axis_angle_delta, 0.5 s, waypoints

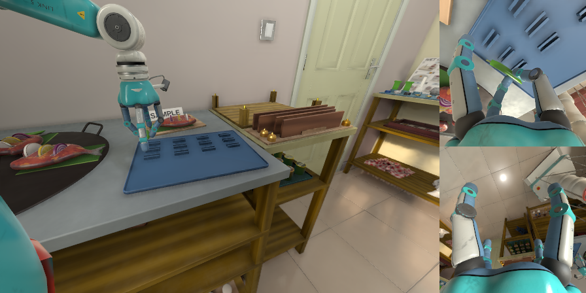R 301 -379 313, 0 0 -100, 0 100 0, 126, tips 0 -73 123, 72 0 123, 0 72 123, -72 0 123. L 320 443 64, 1 0 -100, 85 -53 1, 5, tips 0 9 123, 76 0 122, 0 -10 123, -77 0 121. Base. Head 40 27. Camera 147 59 221, 68 57 -45, 64 -77 0

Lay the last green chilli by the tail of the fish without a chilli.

right position: 0.0 0.0 0.0; rotation: -0.19 -0.98 -0.02 0.1; index: 0.0 0.0 0.0
left position: -7.7 10.5 -0.6; rotation: 0.07 0.04 1.00 3.9; gripper: 0.0; thumb: 0.0 -0.8 -0.5; index: 0.0 0.0 0.0; middle: 0.0 1.2 -0.7; ring: 0.0 0.0 0.0
base: 0.0 0.0 0.0
